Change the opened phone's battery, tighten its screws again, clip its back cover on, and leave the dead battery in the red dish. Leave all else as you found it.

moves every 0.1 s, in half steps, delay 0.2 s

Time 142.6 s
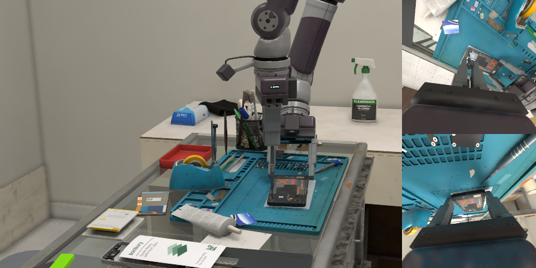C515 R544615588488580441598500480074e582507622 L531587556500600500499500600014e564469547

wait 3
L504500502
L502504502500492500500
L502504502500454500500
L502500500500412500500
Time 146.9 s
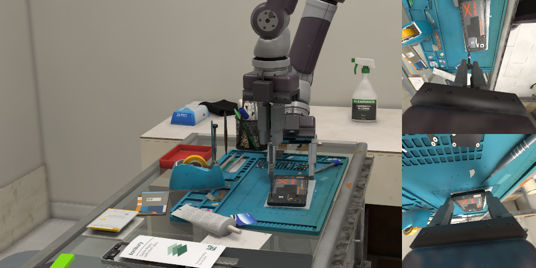C515 R544615588488580441598500480074e582507622 L531586556500600500574500432014e564469547

L502498500500614500500
L502498500500614500500
L502498500500616500500
L502498500500616502500
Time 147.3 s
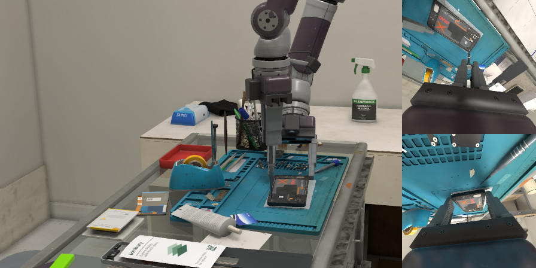C515 R544615588488580441598500480074e582507622 L531586556501600500499500400014e564469547

L502498500500616502500
L502498500500614500500
L502498500500616500500
L502498500500616500500
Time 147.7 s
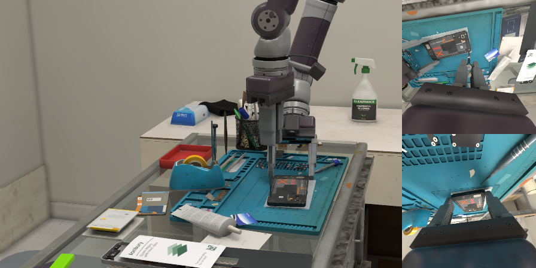C515 R544615588488580441598500480074e582507622 L531586556500600500425500433014e564469547

L502498500500616502500
L504498500500614502500
L504498500500616502500
L502498500500614500500
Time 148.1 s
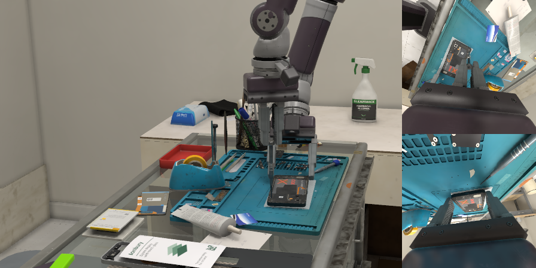C515 R544615588488580441598500480074e582507622 L530586556500600501401500511014e564469547

L502498500500614500500
L502498500500616502500
L502498502500616502500
L504498502500608500500
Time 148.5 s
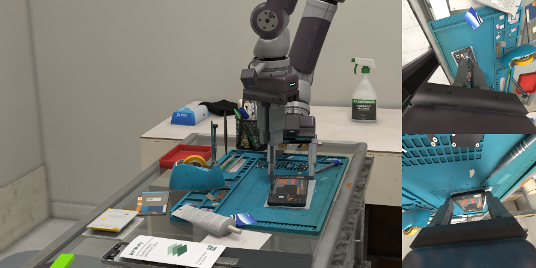C515 R544615588488580441598500480074e582507622 L531586556501600500441500581014e564469547

L504498500500568500500
L502500500
L502500500
L502500500500500500500
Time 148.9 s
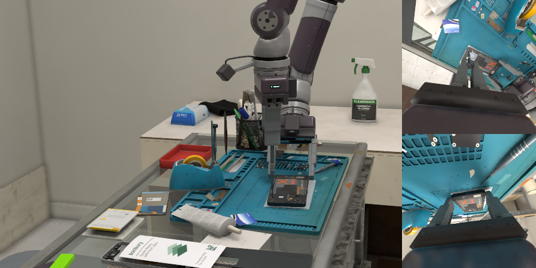C515 R544615588488580441598500480074e582507622 L531586556500600500499500600014e564469547

L504498500
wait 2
L502498500
hold
L502502500500502500500
L502506498500494500500
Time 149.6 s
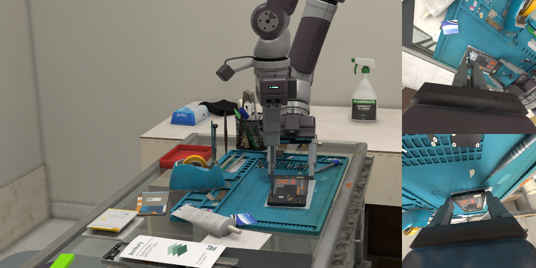C515 R544615588488580441598500480074e582507622 L531587556500600500499500600014e564469547

L502504498500454500500
L502500498500412500500
L504500500500390500500
L504500500498386500500
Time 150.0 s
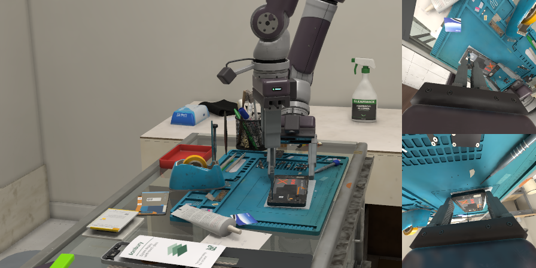C515 R544615588488580441598500480074e582507622 L530587556501600501468499595014e563470547

L504500500498384500500
L504500500500384500500
L504500500500384500500
L504500500500384500500
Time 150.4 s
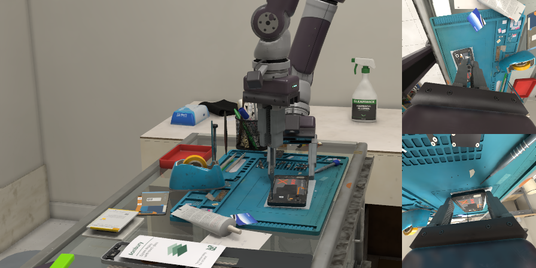C515 R544615588488580441598500480074e582507622 L531587556500600500409500541014e564469547

L502500500500384500500
L502500500500384500500
L502500500500384500500
L502500500500384500500
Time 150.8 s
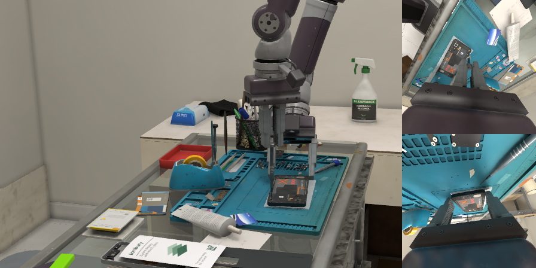C515 R544615588488580441598500480074e582507622 L531587556500600500409500460014e564469547

L502500502500384500500
L502500502500384500500
L502500502500384500500
L502500500500384502500
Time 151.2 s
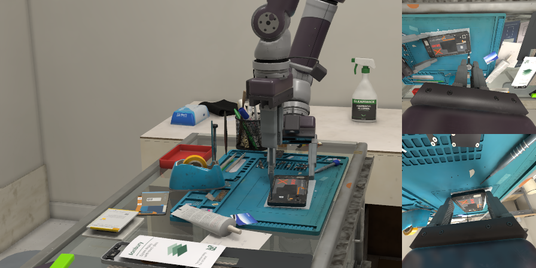C515 R544615588488580441598500480074e582507622 L531587556501600500479500402014e564469547

L502500500500384502500
L502500500500384500500
L502500500500384500500
L502500500500386500500
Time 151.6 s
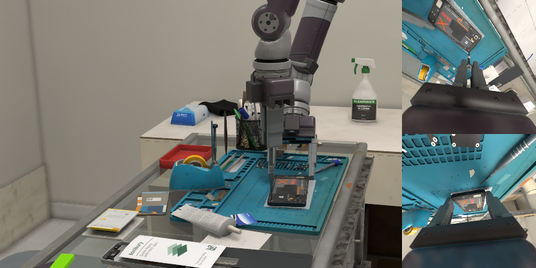C515 R544615588488580441598500480074e582507622 L531587556500600500550500413014e564469547

L504500500500384500500
L502500500500384500500
L502500500500384502500
L502500500500386500500
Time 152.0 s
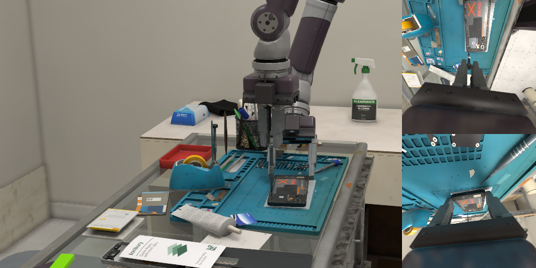C515 R544615588488580441598500480074e582507622 L531587556501600500598499479014e564469547

L502500500500384500500
L502500500500392500500
L504496500500432502500
L504490500500482502500
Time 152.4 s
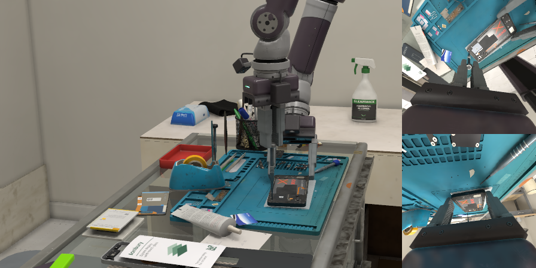C515 R544615588488580441598500480074e582507622 L531587556501600500582499557014e564470547

L502490502500542500500
L502494502500588500500
L504498500500610500500
L504498500500614500500
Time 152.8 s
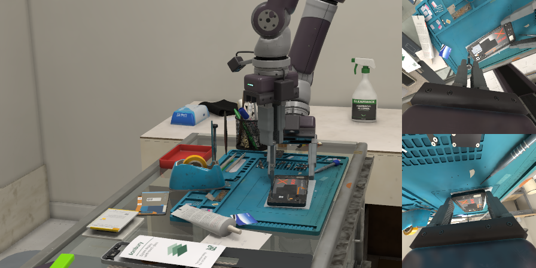C515 R544615588488580441598500480074e582507622 L531586556500600500592500539014e564469547

L502498500500614500500
L502498500500614500500
L504498500500614500500
L504498500500614500500
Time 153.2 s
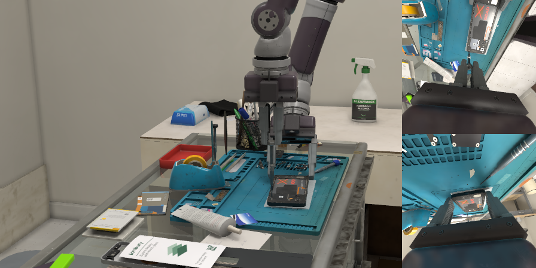C515 R544615588488580441598500480074e582507622 L531586556500600500591500458014e564469547

L502498500500614500500
L502498500500616500500
L502498500500616500500
L504498500500614500500
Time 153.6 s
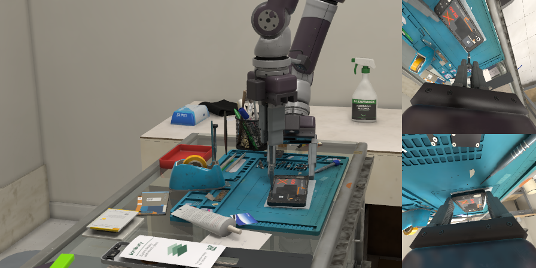C515 R544615588488580441598500480074e582507622 L531586556501600500530500405014e564469547

L504498500500614502500
L502498500500616502500
L502498500500616500500
L502498498498614500500
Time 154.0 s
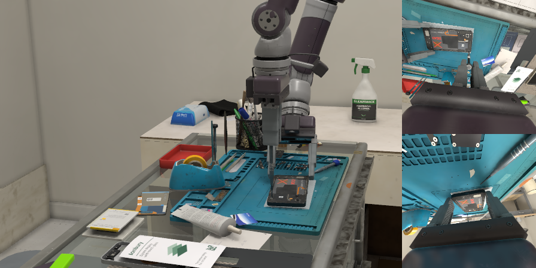C515 R544615588488580441598500480074e582507622 L531586556500600501449501414014e565469547

L502498498500614502500
L502498500500614502500
L502498500500616500500
L502498502500616500500
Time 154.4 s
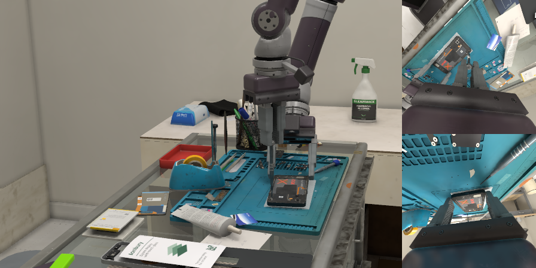C515 R544615588488580441598500480074e582507622 L531586556500600500401500489014e565469547

L502498502500616502500
L502498500500616502500
L502498500500614500500
L502498500500614500500
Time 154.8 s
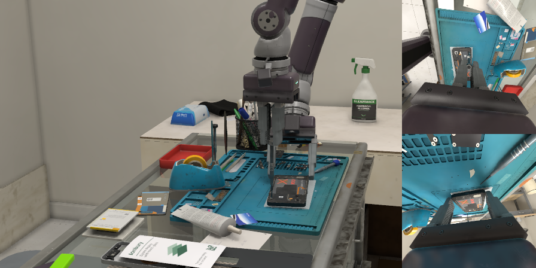C515 R544615588488580441598500480074e582507622 L531586556500600500419500559014e565469547

L502498500500614502500
L504498500500608502500
L504498502500570500500
L502500502500526500500
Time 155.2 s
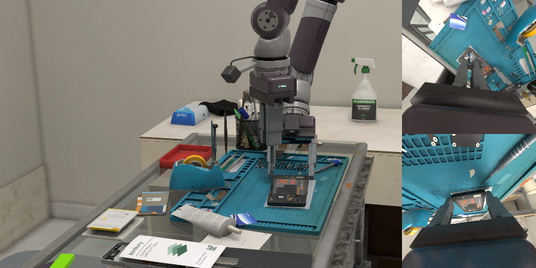C515 R544615588488580441598500480074e582507622 L531586556500600500488500599014e565469547

L502500500
hold
L504498500500500500500
hold
L502498500
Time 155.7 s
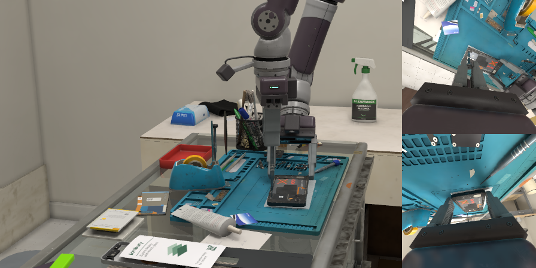C515 R544615588488580441598500480074e582507622 L531587556500600500499500600014e564469547

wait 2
L502500500
L502502502
L502504502
hold
L504504500
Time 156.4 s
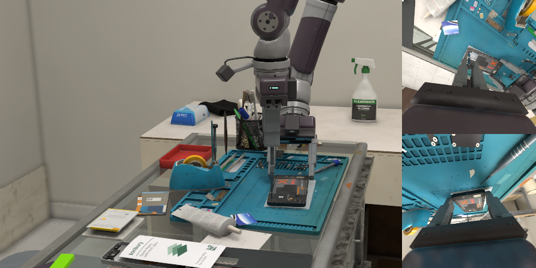C515 R544615588488580441598500480074e582507622 L530587556500600500499500600014e564469547

hold
hold
hold
L504504500500494500500
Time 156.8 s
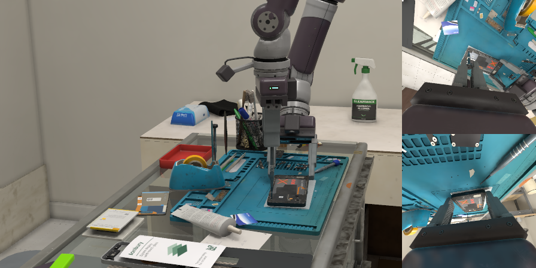C515 R544615588488580441598500480074e581507622 L530587556500600500499500600014e564469547

L504504500500458500500
L504504500500420500500
L502502498500400500500
L502502498500396500500
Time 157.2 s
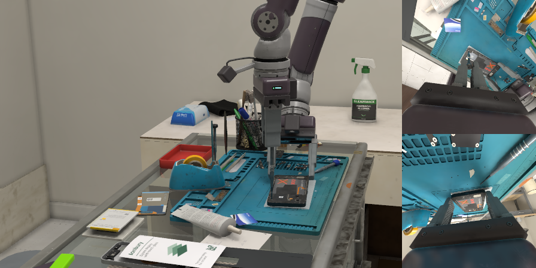C515 R544615588488580441598500480074e581507622 L531587556500600500471500596014e564469547

L502500500500396500500
L504500500500396500500
L504500500500394500500
L504500500500394500500
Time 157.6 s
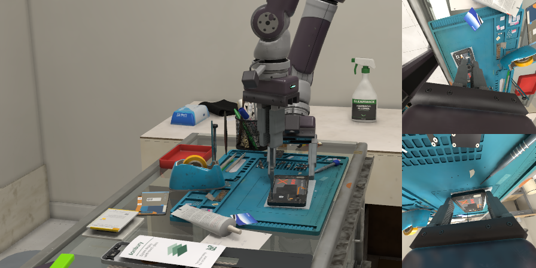C515 R544615588488580441598500480074e582507622 L531587556500600500413500550014e564470547

L504500500500396500500
L502500500502396500500
L502500500502396500500
L502500500500394500500
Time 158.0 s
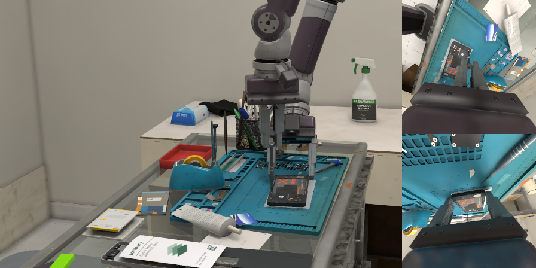C515 R544615588488580441598500480074e582507622 L531587556500600500403500477014e564469547

L504500500500396500500
L504500500500396500500
L504500500502396500500
L502500500502396500500
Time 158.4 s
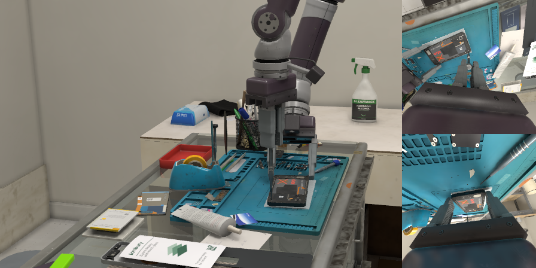C515 R544615588488580441598500480074e582507622 L531587556500600500446500416014e564469547

L502500500500394498500
L502500500500396498500
L504500502500398500500
L504500500500402500500
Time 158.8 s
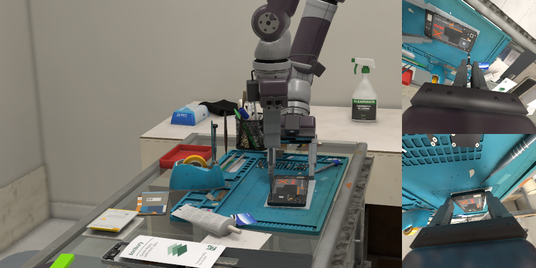C515 R544615588488580441598500480074e582507622 L531587556501600500518500402014e564470547

L502500500500438500500
L502500500500476500500
hold
hold
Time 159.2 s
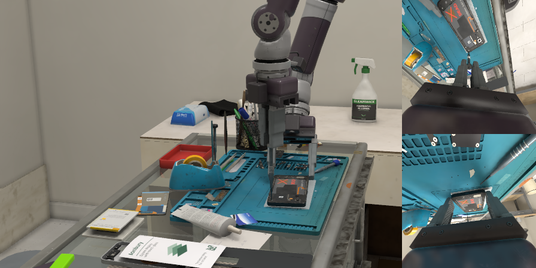C515 R544615588488580441598500480074e582507622 L531587556501600500561500420014e564470547

L502498500
hold
L504496500
L506496501
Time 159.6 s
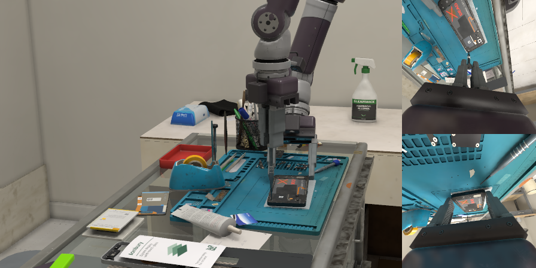C515 R544615588488580441598500480074e582507622 L531587556501600500561500420014e564469547

L508498499
L508498499
L508496499
L508496501
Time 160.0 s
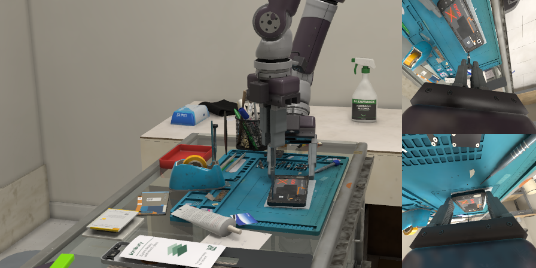C515 R544615588488580441598500480074e582507622 L532587556500600500560500420014e564469547

L506494501
L506494501
hold
hold
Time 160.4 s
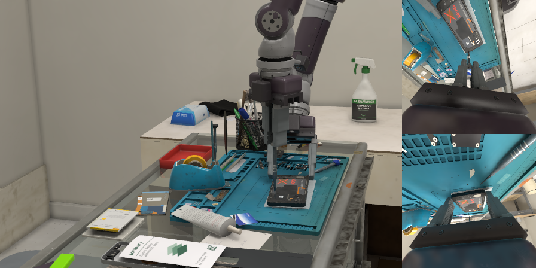C515 R544615588488580441598500480074e582507622 L533586556500600500560500420014e565468547

L502498500
hold
L502498500500506500500
L502496498500546500500
L502494498500590500500
L502494498500612500500
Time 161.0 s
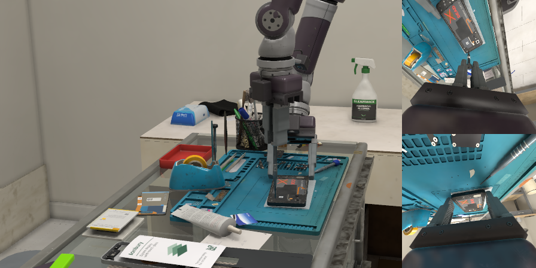C515 R544615588488580441598500480074e582507622 L533586555501600500556500417014e565468547

L500496500500614500500
L498496500500616500500
L498496500500616502500
L498498500500616502500
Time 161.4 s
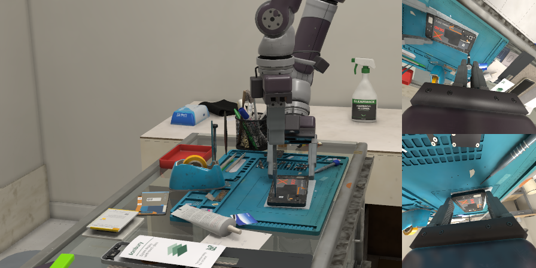C515 R544615588488580441598500480074e582507622 L532586555501600500481500402014e565468546

L498498502500616500500
L498500502500614500500
L498500502500616502500
L498500502500616502500
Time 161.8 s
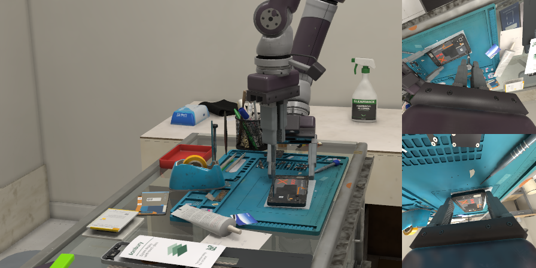C515 R544615588488580441598500480074e582507622 L531586555501600500414501449014e565468546

L498498502500616502500
L500498502500616502500
L502498502500616502500
L502498502498616500500
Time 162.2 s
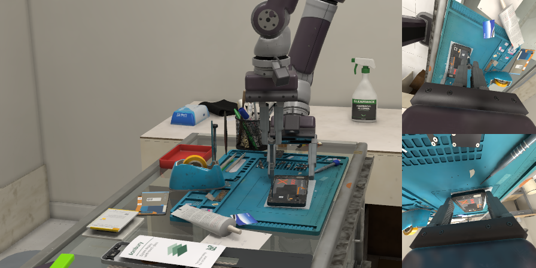C515 R544615588488580441598500480074e582507622 L530586555500600501405500530014e565469546

L502498502500616500500
L502498502500616500500
L502500502500608502500
L504500500500570502500
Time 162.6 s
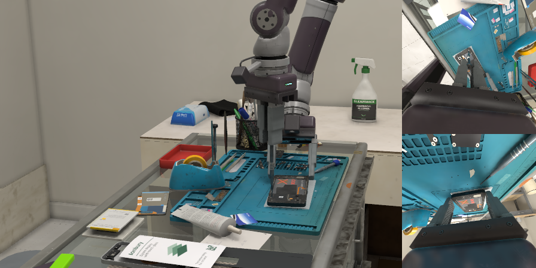C515 R544615588488580441598500480074e582507622 L530586556501600500459500591014e565469547

L504500500500526500500
L504500500
L502500500500500500500
L502500500
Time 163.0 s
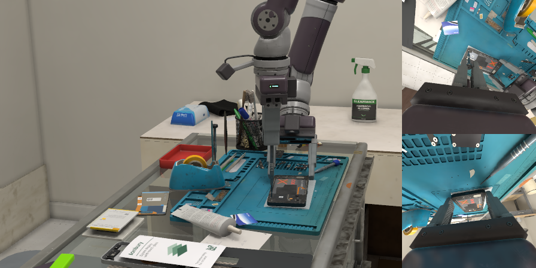C515 R544615588488580441598500480074e582507622 L530586556500600500499500600014e564469547

hold
hold
L502500500500502500500
L502502502
L502504502
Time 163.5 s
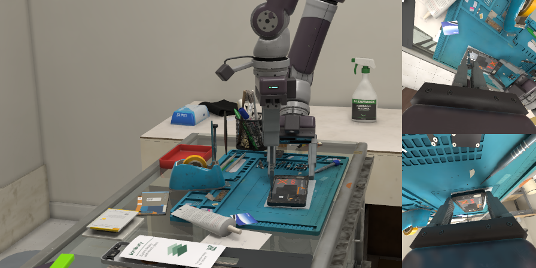C515 R544615588488580441598500480074e582507622 L530587556500600500499500600014e564469547

L502504500
hold
hold
hold
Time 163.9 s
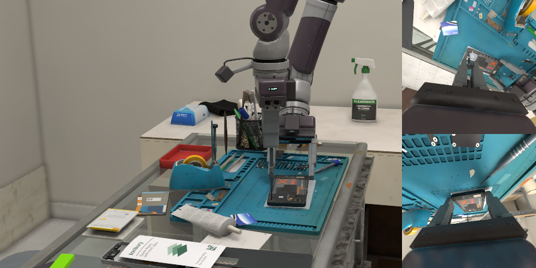C515 R544615588488580441598500480074e582507622 L530587556500600500500500600014e564470547

L502500500500492500500
L502500500500458500500
L502500498500420500500
L502502498500398500500
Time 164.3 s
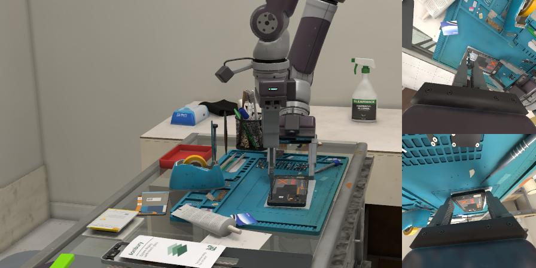C515 R544615588488580441598500480074e582507622 L530587556500600500495500600014e564470547

L502500498500394500500
L504500498500394500500
L504500498500396500500
L504500500500396500500
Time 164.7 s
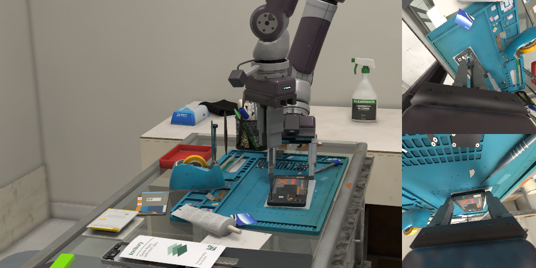C515 R544615588488580441598500480074e582507622 L530587556500600501431500572014e564470547

L504500500500396498500
L504500500500396498500
L504500498500396500500
L504500498500396500500
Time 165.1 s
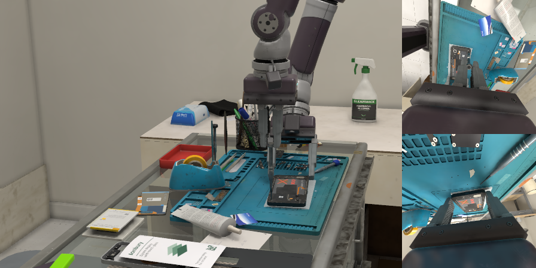C515 R544615588488580441598500480074e582507622 L530587556500600500400500495014e564470547

L504500500500394500500
L504500500500396500500
L504500500500398500500
L504498500500398498500
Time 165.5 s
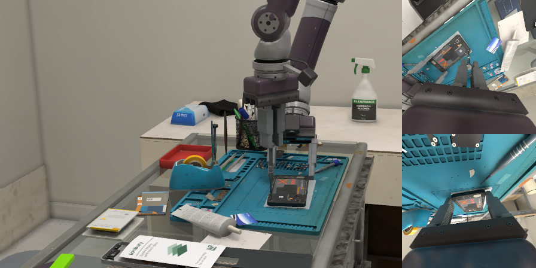C515 R544615588488580441598500480074e582507622 L531588555500600500425500434014e564470547

L504498502500396498500
L504498502502394500500
L504498502502396500500
L504498502502396500500
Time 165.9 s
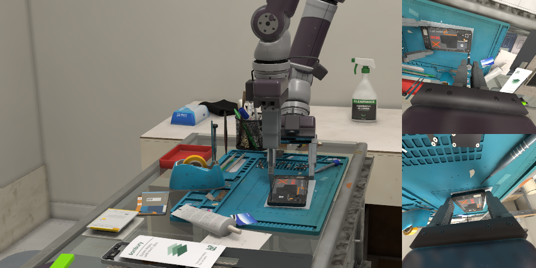C515 R544615588488580441598500480074e582507622 L531588555501600500489500401014e564470547

L504498502500404500500
L504498502500438500500
hold
hold
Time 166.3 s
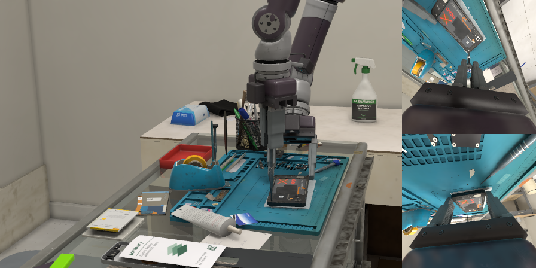C515 R544615588488580441598500480074e582507622 L531588556500600500557500418014e564470547

L502498500
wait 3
L502498500
L500498498500498500500
L498498496
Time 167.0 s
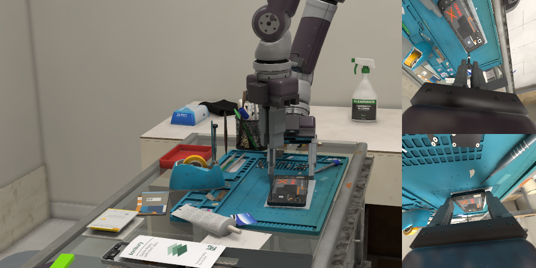C515 R544615588488580441598500480074e582507622 L531588556500600500560500420014e564470547

L498498496
L498496496
L498496496
L500494496
